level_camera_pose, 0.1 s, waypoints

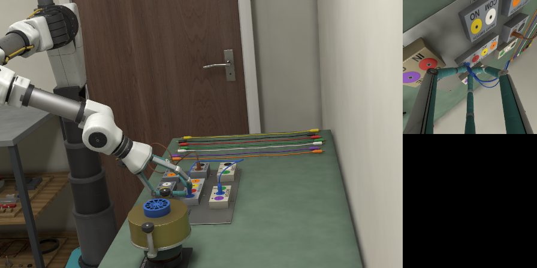R -110 611 1394, 69 70 20, 62 -71 34, 14, tips 0 -16 199, 10 7 198, -10 7 198. Base. Camera 664, -3 31 95, 99 11 0
R473653598569570520562429534014t500500500i500500500m500500500 B500500500

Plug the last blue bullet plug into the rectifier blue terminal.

R472653598568570520563430534000t500499500i491497497m509497497
